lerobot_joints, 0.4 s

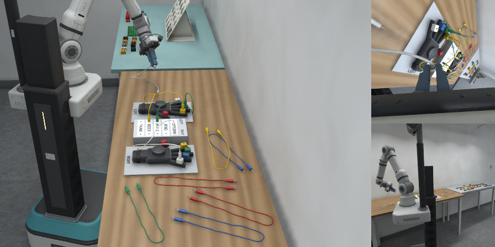R joints 40 24 128 -58 59 33, 241 -360 186, -58 -46 -67, -23 -70 68, 10. Torso joints 503. Base. Camera -1698 -1009 1051, 84 21 -51, 25 -97 1
{"j1.pos": 39.5, "j2.pos": 23.6, "j3.pos": 128.2, "j4.pos": -58.1, "j5.pos": 58.8, "j6.pos": 33.4, "grip.pos": 9, "t1.pos": 502.7, "forward.pos": 0.0, "left.pos": 0.0, "turn_left.pos": 0.0}

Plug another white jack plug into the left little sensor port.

{"j1.pos": 45.6, "j2.pos": 23.2, "j3.pos": 123.1, "j4.pos": -53.2, "j5.pos": 59.3, "j6.pos": 57.1, "grip.pos": 0, "t1.pos": 502.7, "forward.pos": 0.2, "left.pos": 0.0, "turn_left.pos": 0.0}
